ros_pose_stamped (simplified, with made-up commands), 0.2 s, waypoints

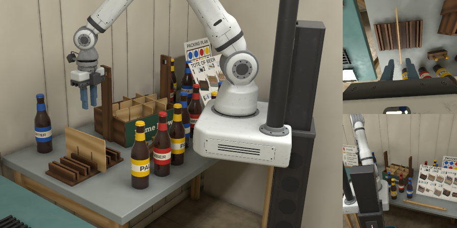R 535 149 251, 0 0 -100, -38 -92 0, 27. Base. Camera -62 1393 733, 23 -91 -35, -97 -25 2
pose: {position: {x: 0.5353, y: 0.1493, z: 0.2515}, orientation: {x: 0.981, y: -0.195, z: -0.002, w: 0.001}}
gripper: {position: 0.0275}
base: {forward: 0.0000, left: 0.0000, turn_left: 0.000}

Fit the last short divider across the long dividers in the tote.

pose: {position: {x: 0.5473, y: 0.1439, z: 0.2342}, orientation: {x: 0.981, y: -0.195, z: -0.002, w: 0.001}}
base: {forward: -0.0002, left: 0.0000, turn_left: 0.000}
